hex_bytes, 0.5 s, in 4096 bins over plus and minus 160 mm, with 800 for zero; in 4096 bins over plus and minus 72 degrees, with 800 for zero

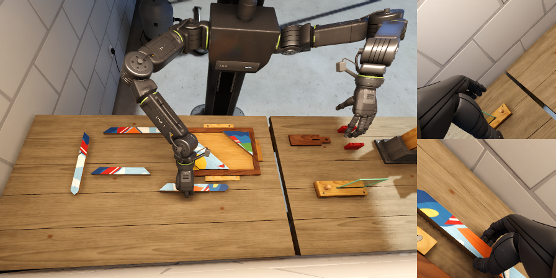R -17 805 225, 0 100 0, 3 0 -100, 24, tips 13 19 105, 20 55 105, 5 55 105, -9 34 54, -18 33 49. L 456 514 363, 0 100 0, -1 0 100, 81, tips 13 10 103, 18 -89 104, 3 -90 105, -11 -90 102, -24 -88 86. Base. Camera 826, 6 87 48, 100 -7 0

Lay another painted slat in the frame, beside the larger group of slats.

9AB640698808819459E437FF8127F87FD7F17FB8027F07FA8018007ED80380B7E0800800800800800800000800800800800800800800800800800800800800800800800800800
